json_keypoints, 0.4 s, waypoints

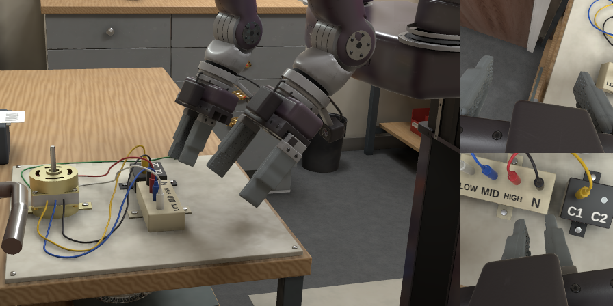R 394 -18 74, 43 18 -89, 39 -92 1, 21. L 378 244 134, 63 10 -77, 16 -99 0, 94. Base. Camera 606 1031 459, -25 -91 -33, -97 25 4
{"right": {"points": [342.5, -38.8, 180.7, 386.1, 1.3, 74.4, 402.1, -36.6, 74.6]}, "left": {"points": [302.2, 231.6, 226.3, 387.5, 187.7, 134.4, 368.8, 300.1, 134.1]}, "base": [0.0, 0.0, 0.000]}

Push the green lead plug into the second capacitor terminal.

{"right": {"points": [374.0, -104.4, 199.9, 375.5, -82.7, 80.1, 385.8, -122.5, 80.1]}, "left": {"points": [302.2, 231.4, 226.4, 387.4, 187.6, 134.4, 368.7, 300.0, 134.2]}}
